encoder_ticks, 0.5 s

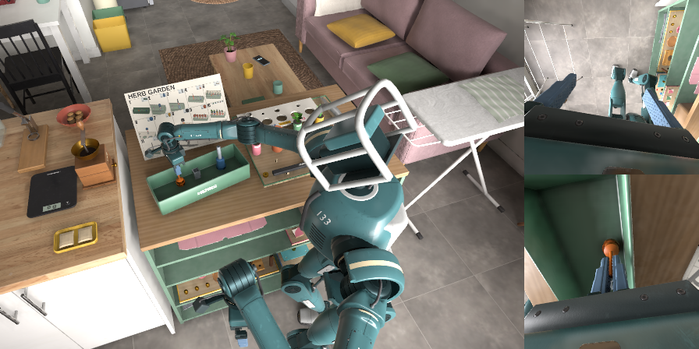R joints 75 39 -67 39 -108 89 -32, 596 -437 87, 0 0 -100, 51 -86 0, 6. L joints 113 64 -87 124 -68 103 -117, 340 250 295, 0 0 -100, 0 -100 0, 110. Torso joints 392. Base. Camera 300 579 1174, -3 -66 -75, -100 7 -2
2897,2488,1282,2494,823,3057,1683,6,3332,2779,1053,3462,1271,3222,714,110,392,0,0,2048

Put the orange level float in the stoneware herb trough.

2896,2488,1280,2494,820,3056,1684,17,3332,2779,1053,3462,1271,3222,714,110,392,0,0,2048
